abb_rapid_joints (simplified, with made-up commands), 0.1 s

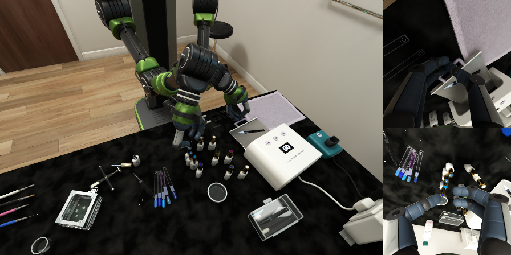R joints -11 59 78 -36 -108 -127, 744 -149 136, 15 9 -98, -51 86 0, 20, tips 0 -19 130, 12 18 131, -12 18 131. L joints -23 33 102 -58 -101 -133, 637 131 27, 23 25 -94, 56 76 34, 0, tips 0 4 145, 12 -5 146, -12 -5 146. Torso joints 292. Camera 1030 -301 599, -56 30 -77, 42 91 4
T_ROB_R: MoveAbsJ [-10.8,59.0,78.0,-36.3,-108.4,-126.7], v10, fine, tool0;
T_ROB_R: g_MoveTo 19.6;
T_ROB_R: Set_thumb [0.0,-18.7,129.7];
T_ROB_R: Set_index [11.5,18.0,130.6];
T_ROB_R: Set_middle [-11.5,17.9,130.8];
T_ROB_L: MoveAbsJ [-23.2,32.8,102.1,-58.4,-101.0,-133.4], v10, fine, tool0;
T_ROB_L: g_MoveTo 0.0;
T_ROB_L: Set_thumb [0.0,4.1,144.8];
T_ROB_L: Set_index [11.5,-5.0,146.2];
T_ROB_L: Set_middle [-11.5,-5.4,146.1];
Set_torso [292.3];

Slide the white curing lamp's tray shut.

T_ROB_R: MoveAbsJ [-10.8,59.0,77.8,-36.3,-108.3,-126.6], v10, fine, tool0;
T_ROB_R: g_MoveTo 19.9;
T_ROB_R: Set_thumb [0.0,-18.9,129.7];
T_ROB_R: Set_index [11.5,18.4,130.6];
T_ROB_R: Set_middle [-11.5,18.1,130.7];
T_ROB_L: MoveAbsJ [-22.5,33.9,99.7,-57.8,-99.8,-132.5], v100, fine, tool0;
T_ROB_L: Set_thumb [0.0,0.1,143.8];
T_ROB_L: Set_index [11.5,-2.0,145.2];
T_ROB_L: Set_middle [-11.5,-3.1,145.3];
